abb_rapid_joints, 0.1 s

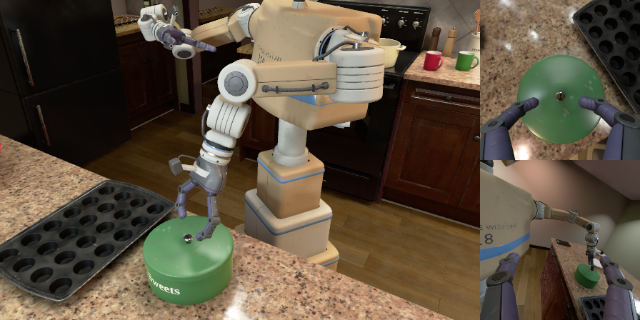R joints 58 41 -30 107 -61 46 140, 320 -79 361, -30 95 -7, 91 30 29, 126, tips 0 -74 146, 0 74 147. L joints 106 54 -108 93 -68 -9 -133, 507 416 124, 40 7 -91, 16 -99 0, 60, tips 0 36 135, 0 -41 139. Torso joints 581. Camera 670 999 616, -37 -79 -49, -91 42 0
T_ROB_R: MoveAbsJ [58.3,40.8,-30.0,107.5,-61.5,45.7,140.0], vmax, fine, tool0;
T_ROB_R: g_MoveTo 126.1;
T_ROB_R: Set_thumb [0.0,-74.4,146.1];
T_ROB_R: Set_index [0.0,73.6,146.7];
T_ROB_L: MoveAbsJ [105.5,53.8,-107.5,92.5,-67.9,-9.4,-133.3], vmax, fine, tool0;
T_ROB_L: g_MoveTo 60.1;
T_ROB_L: Set_thumb [0.0,36.0,135.3];
T_ROB_L: Set_index [0.0,-40.7,139.4];
Set_torso [580.8];

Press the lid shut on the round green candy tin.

T_ROB_R: MoveAbsJ [58.3,40.8,-30.0,107.4,-61.5,45.7,140.0], vmax, fine, tool0;
T_ROB_L: MoveAbsJ [111.9,56.4,-106.9,99.7,-74.1,-7.3,-128.7], vmax, fine, tool0;
T_ROB_L: g_MoveTo 73.3;
T_ROB_L: Set_thumb [0.0,44.7,145.7];
T_ROB_L: Set_index [0.0,-45.7,147.0];
